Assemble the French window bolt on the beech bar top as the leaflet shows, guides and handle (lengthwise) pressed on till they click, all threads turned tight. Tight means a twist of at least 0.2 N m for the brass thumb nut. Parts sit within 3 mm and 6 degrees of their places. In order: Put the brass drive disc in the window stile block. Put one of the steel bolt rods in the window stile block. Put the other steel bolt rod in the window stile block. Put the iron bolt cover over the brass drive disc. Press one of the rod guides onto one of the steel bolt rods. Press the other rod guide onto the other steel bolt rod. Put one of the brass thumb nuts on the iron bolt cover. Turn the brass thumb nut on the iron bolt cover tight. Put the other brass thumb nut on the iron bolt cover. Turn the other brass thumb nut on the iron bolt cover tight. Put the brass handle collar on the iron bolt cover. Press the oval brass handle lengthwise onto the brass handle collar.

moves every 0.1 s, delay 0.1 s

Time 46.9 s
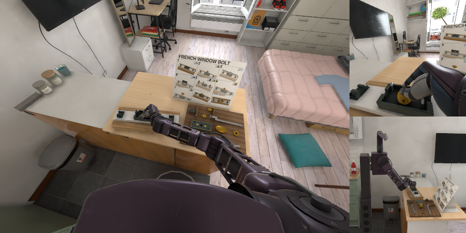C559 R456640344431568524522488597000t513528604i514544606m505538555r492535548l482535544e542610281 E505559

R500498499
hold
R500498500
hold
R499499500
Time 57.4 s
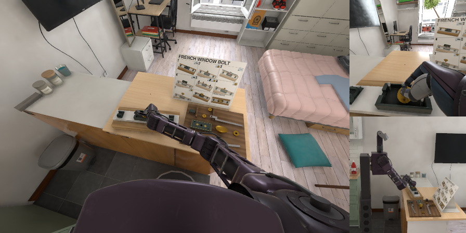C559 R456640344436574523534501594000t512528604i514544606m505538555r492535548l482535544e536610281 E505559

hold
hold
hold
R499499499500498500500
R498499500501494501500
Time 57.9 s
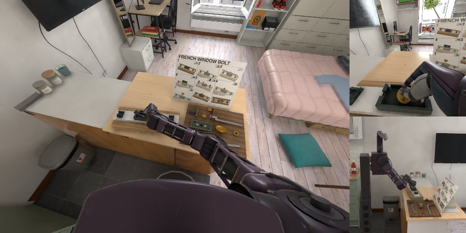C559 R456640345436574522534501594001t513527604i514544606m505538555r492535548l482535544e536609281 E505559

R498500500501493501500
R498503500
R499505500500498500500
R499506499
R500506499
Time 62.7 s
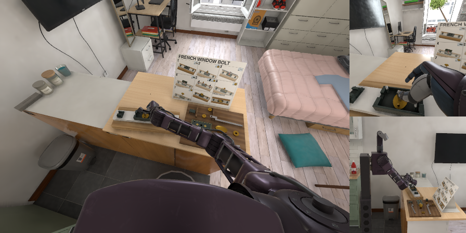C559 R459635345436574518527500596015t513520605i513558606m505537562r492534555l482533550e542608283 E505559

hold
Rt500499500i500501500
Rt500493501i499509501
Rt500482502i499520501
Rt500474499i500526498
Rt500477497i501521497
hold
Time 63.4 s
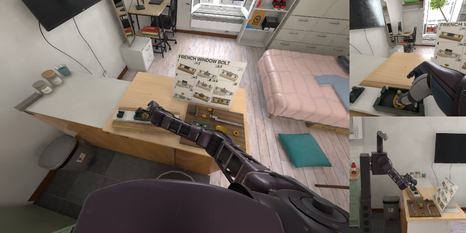C559 R459635345436574518527500596047t513499606i512582606m505537562r492534555l482533550e542608283 E505559

Ri500504499
hold
hold
R508500500499500497500t500508500i500492501
R520500501498500494500t500511497i500489497
R540500503497500491500t500513492i500488492
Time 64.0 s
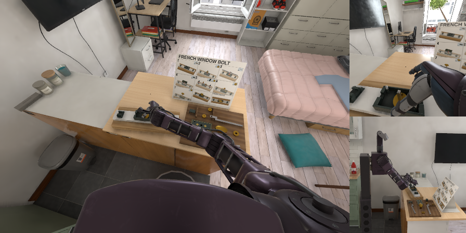C559 R461636345437576518527500596053t513494604i513583605m505537562r492534555l482533550e544607284 E505559

R558501504497499489500t500513487i500488487e545490504
R569502505497499488500t500512490i500490490e553486502
R571502506497499489500t501511494i501490495e554484498
R571503506497500490500t501510498i501490499e552483494
R569504505498499491500i500498499e550481491
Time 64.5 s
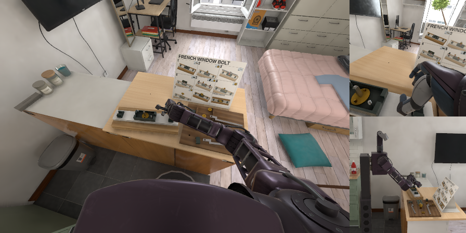C559 R491637347451586513526500596024t513514591i513564592m505537562r492534555l482533550e567601283 E505559

R569505504498499491500t500510498i501491497m500500498r500500499l500500498
R570505504498499491500t500504500i500495500m500499500r499500500l500499500
R570505504497500492500t500502499i501492498m500500499r500500499l500500499
R569507504497500492500t500497501i500500502m500500501r500500501l500500501e537477485
R569508503498500491500t500500499i500497500e533477485
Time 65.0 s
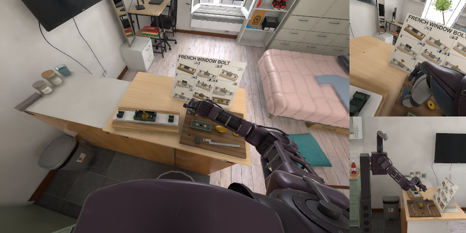C559 R526639349464593509526500597010t514523590i515554590m505537561r492534555l482533549e588591277 E505559

R569510502498500491500t501511496i502490496m500500498r500500499l500500499e529478485
R569511501498500490500t501501500i500502500m500500501r500500501l501500500
R568513499497499490500i499505502m500500501r500500501
R566517495497499488500r500500501l500500501
R562520492497500487500
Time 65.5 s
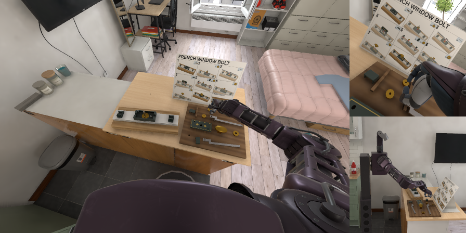C559 R560645350479598505525500597009t515524590i515555591m505537562r492534556l483533550e599583269 E505559

R546522489497500488500
R528519489497500490500
R511512492
R503504497
hold
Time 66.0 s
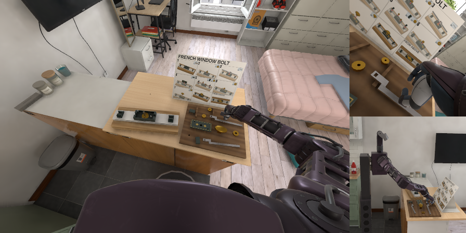C559 R577654346494600501524500597011t515523590i514556592m505537562r492534556l482533550e601583266 E505559

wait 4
R498499500
hold
hold
hold
R500500496
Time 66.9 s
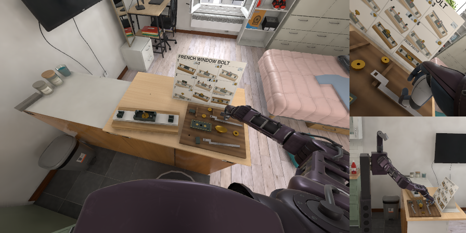C559 R577654346494600501524500597011t515523590i514556592m505537562r492534556l482533550e601583266 E505559

R502503492
R505508486
R506513483500499500500
R505514486
R502513492
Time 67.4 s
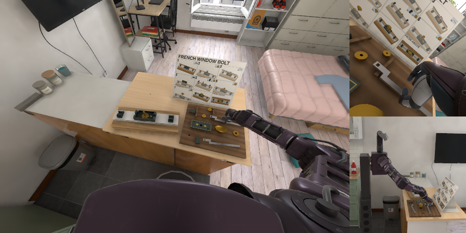C559 R580658340494600501523500597011t515523590i514556592m505537562r492534556l482533550e602583262 E505559

R501513497e498503500
R499513499e497504502
R499511500e496504502
R499508499e497504501
R500504500
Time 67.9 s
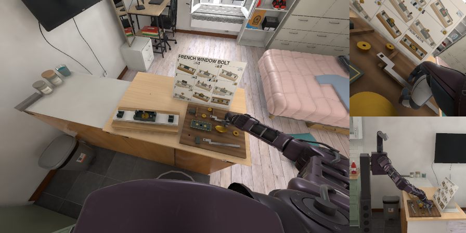C559 R580664339494600501523500597011t515523590i514556592m505537562r492534556l482533550e601586263 E505559

R499502500501500500500
hold
Rt500504501i501495500
R499499499
Rt500504500i501495500
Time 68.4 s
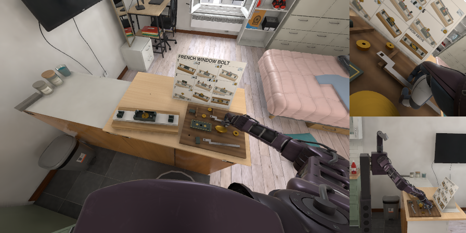C559 R580665340494600502523500597006t515525591i515552592m505537562r492534556l482533550e601586263 E505559

Ri501495500
Rt500502500i500495500
Ri499500500
Rt500499499i500498498
Rt500502498i501495497m500500498r500500498l500500498
Rt500505497i501493496m500500497l501500498
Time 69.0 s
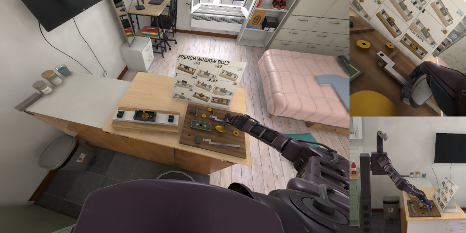C559 R580664340494600502523500597004t515527590i515549592m505537562r492534556l482533550e601586263 E505559

Rr500500497l501500498
Rt500507497i501493497m500500497l501500498
Rt501507497r500500498
Rm500500497r500500498l500500498
Rr500500498l500500498
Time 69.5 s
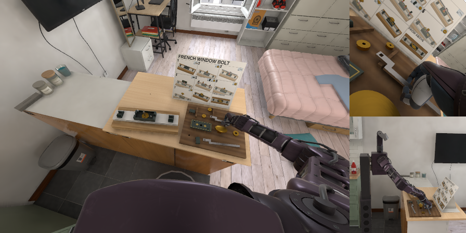C559 R580664340494600502523499597002t515527590i515548591m506537557r492534551l483533546e601586263 E505559

hold
Rm500500498r500500498l500500498
R499497500
R499494500
R499482497m500501498r500501498l500501499
R499466493500501500500
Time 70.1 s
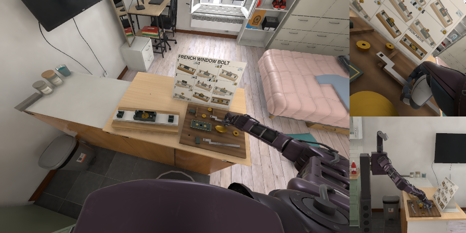C559 R580662339494600502523500597003t515527590i515548592m506537554r492534549l482533544e602585262 E505559

R498454484500502499500
R497452473500503499500
R497463467499504499500r499501499l500501500
R498482471499504499500
R498496481499503499500
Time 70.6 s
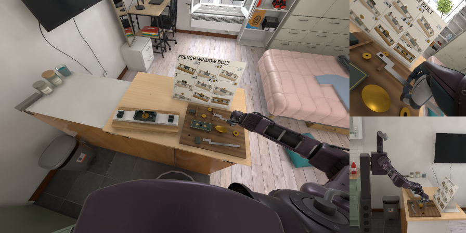C559 R579644328495600502528499596003t515527590i515548592m506538553r491535547l482535543e610574253 E505559

hold
hold
hold
hold
R499499499
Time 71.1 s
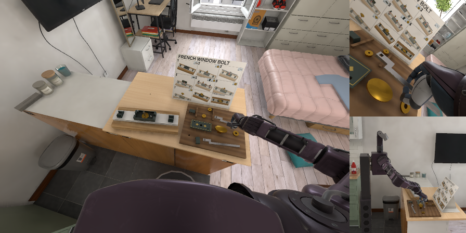C559 R579645326496600501530500596003t515527590i515548592m506538553r491535547l482535543e610574252 E505559

B503506504
B507515511
B511526519
B516536527
B520546533
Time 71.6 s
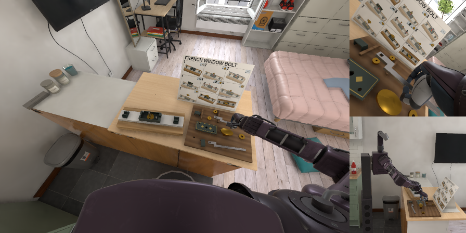C559 R578645326496600502530500596003t515527590i515548592m506538553r491535547l482535543e609574253 E505559

B522553537
B523557541
R499499499 B525560544
B526562545
B525561543
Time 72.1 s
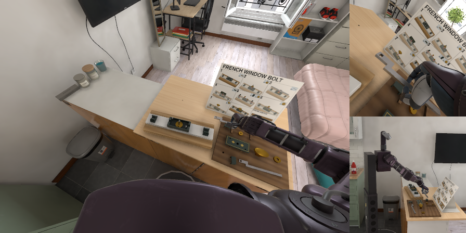C559 R579645326496600501530500596003t515527590i515548592m506538553r491535547l482535543e610574252 E505559

B524557541
B522552538
B518544532
B514535525
B511525518
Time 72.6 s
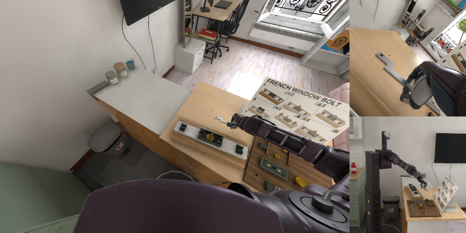C559 R580645325496600501530500596003t515527590i515548592m506538553r491535547l482535543e611574251 E505559

B507514511
hold
hold
hold
hold
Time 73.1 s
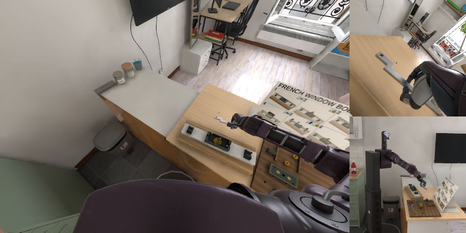C559 R579645326496600501530500596003t515527590i515548592m506538553r491535547l482535543e610574252 E505559

hold
hold
hold
hold
E499500
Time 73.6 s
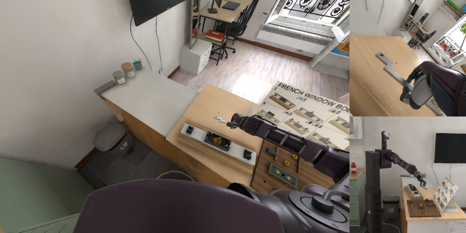C559 R579645326496600501530500596003t515527590i515548592m506538553r491535547l482535543e610574252 E505559

E485499
E458497
E423494
E391492
E371491
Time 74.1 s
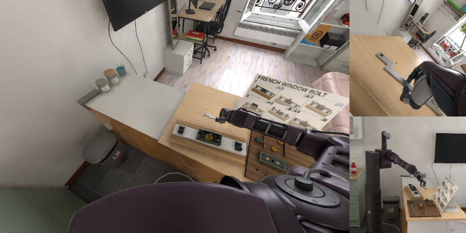C558 R552645343496600500504500600003t515527590i515548592m506538553r491535547l482535543e602574279 E490558

E366491
E376491
E400493
E435495
hold
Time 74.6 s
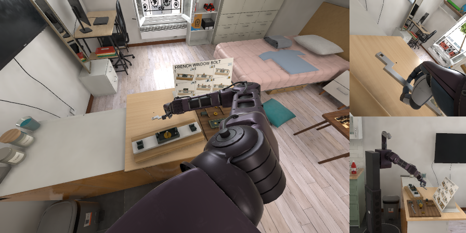C555 R480646353496600498446500584003t515527590i515548592m506538553r491535547l482535543e557575329 E455555

hold
hold
hold
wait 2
R498494505500501500500
R499488511501502500500
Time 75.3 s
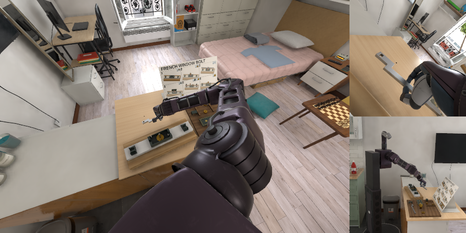C555 R474646352496600497443500582003t515527590i515548592m506538553r491535547l482535543e552575331 E452555

R511479509501505499500
R527474498501507498500
R540481479502507498500
R544496462501506498500
R541511452501505498500
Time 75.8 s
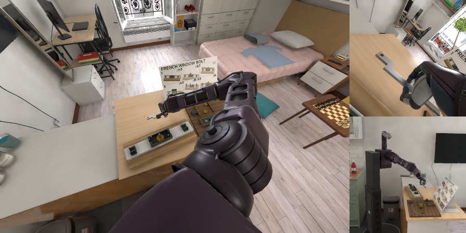C555 R487638348498600500451499587003t515527590i515548592m506538553r491535547l482535543e561566329 E452555

R535519451500505499500
R525520459500504499500
R516516472
R507510485500501499500
hold
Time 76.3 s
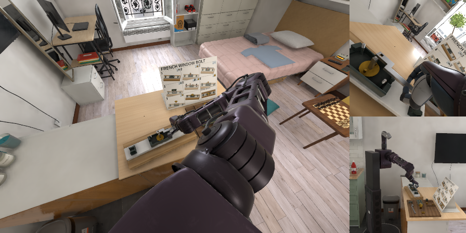C555 R499646331500600501455499590003t515527590i515548592m506538553r491535547l482535543e566567326 E452555

hold
hold
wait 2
R499500500
hold
hold
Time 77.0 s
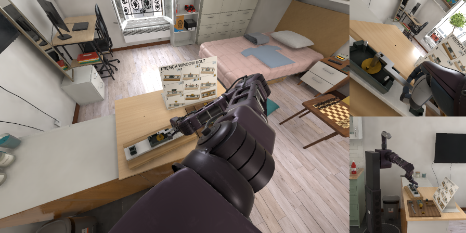C555 R499646331500600501456500590003t515527590i515548592m506538553r491535547l482535543e565568326 E452555

hold
R499500499498500499500
R499502500493500498500
R499504500489500497500
R499505500487500496500
R498505500490500497500
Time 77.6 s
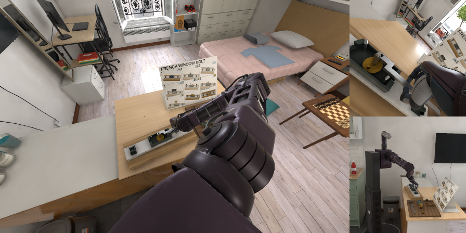C555 R499648331504599488456512589003t515527590i515548592m506538553r491535547l482535543e565567327 E452555

R498505500
R499504500
R499502500
R499501500504500501500
R499502500511500504500
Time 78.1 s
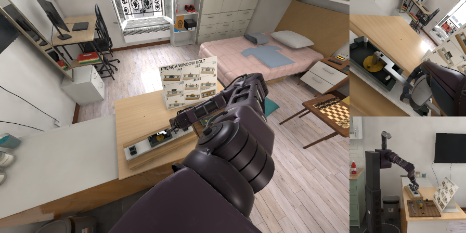C555 R498650331504599485456515588003t515527590i515548592m506538553r491535547l482535543e564568327 E452555

R500502498515500506500
R500503497514500506500
R500504497509500503500
R499505498505500501500
hold
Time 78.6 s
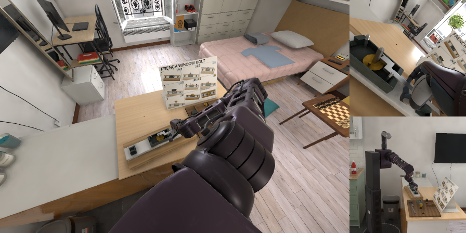C555 R499652331498600503455496589003t515527590i515547592m506538553r491535547l482535543e565572325 E452555

R500501499
hold
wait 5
R500500498t500504499i501496498
Rt500501500i500499500
Rt500498500i500502500
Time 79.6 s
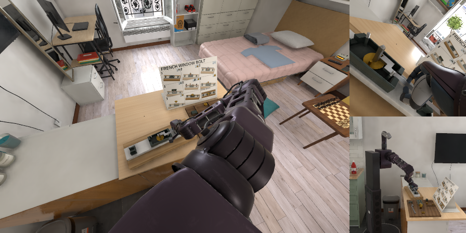C555 R499652331498600504455496589003t515527590i515548592m506538553r491535547l482535543e565572325 E452555

Rt500495501i500504500
Rt500492501i499509499m500499502r500500501l500500501
Rt500496500i499509499m500499505r500498503l500499503
Rt500499499i499505499m500499506r500499505l500499502
Rt500501499i500501500m500500506r500499503l501499504
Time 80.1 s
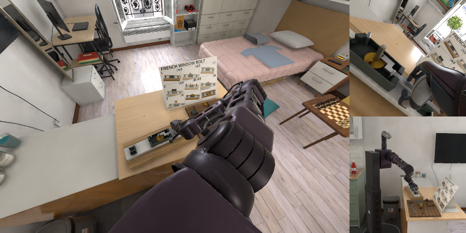C555 R499652331498600504455496589014t515521591i514558591m506537556r491534549l482534545e565572325 E452555

R499497500i500499500m500500504r500500502l500500503
R499493500m500500503r500500502
R506485506500504499500l500500501
R520478516500512499500r500500502l500500501
R532475522500523500500t500502500i500498500r500500502l501499502
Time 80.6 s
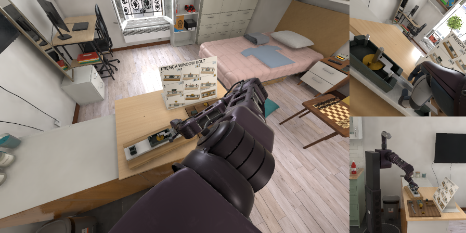C555 R501649333498600504459496591012t515522590i514557591m506536562r491534553l481534548e567567326 E452555

R539479522500532500500t500505499i501495499m500500498r500500501l501499500
R542485518499538500500t500502500i500498500m499500500r500500501l501499501
R543489515499540499500t500499500i500501500m500500501
R541492512500538499500t500498501
R537494509500534499500
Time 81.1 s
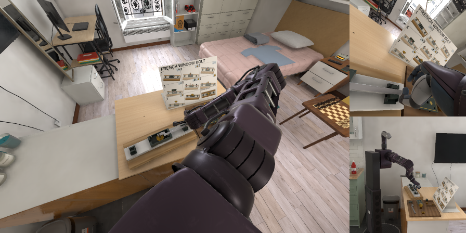C555 R520640342500600503514497599010t515524590i515555591m505536562r491534555l482532550e570556325 E452555

R530497506500527500500
R522498503500520500500
R520498502500518499500
R523498503499520499500
R532499504499526500500
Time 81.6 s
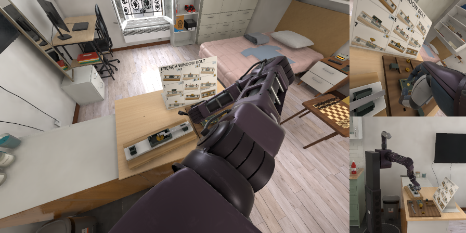C555 R534639345501600503552497585011t515523591i515556591m506536563r491534555l482532550e572551324 E452555

R541500504500533500500
R547501503500538500500
R549502501500540500500
R547503500499540500500
R546504499499540500500
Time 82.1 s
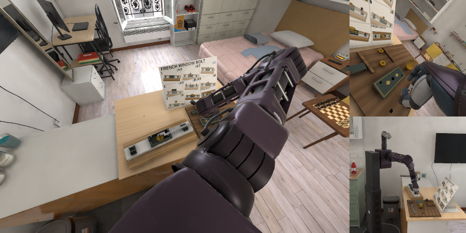C555 R555640346501600501591498542011t515523591i515556591m506536563r491534555l482532550e573544323 E452555

R544506498500540500500
R543508497500540500500
R539510496500540500500
R536512495500540500500
R532513493500540500500
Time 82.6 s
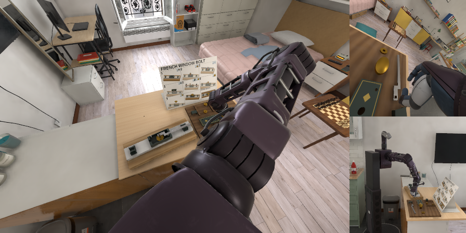C555 R576644345501600500597499475011t515523591i515556591m506536563r491534555l482532550e574544322 E452555

R529515493500540500500
R524517492500540500500
R519519491500540500500
R513518490500535500500
R508517491500526500500
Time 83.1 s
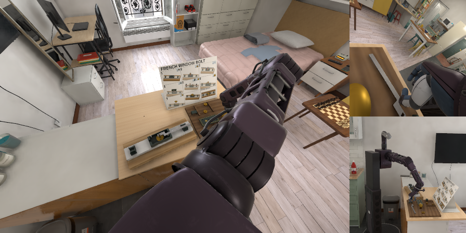C555 R589652342500600500559500420011t515523591i515556591m506536563r491534555l482532550e572554324 E452555

R503512493500516500500
R500506496
R499501498
hold
hold
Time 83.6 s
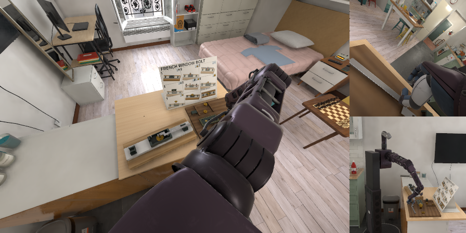C555 R590657340500600500543500410011t515523591i515556591m506536563r491534555l482532550e571558324 E452555

R501500502
R503503506
R506509512
R508514516
R506515513
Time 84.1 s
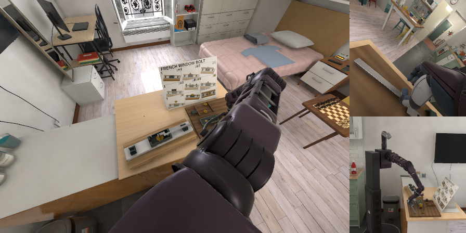C555 R593660344500600500543500410011t515523591i515556591m506536563r491534555l482532550e569564324 E452555

R503513507
R500512501
R499512499
R499511499
R499508499
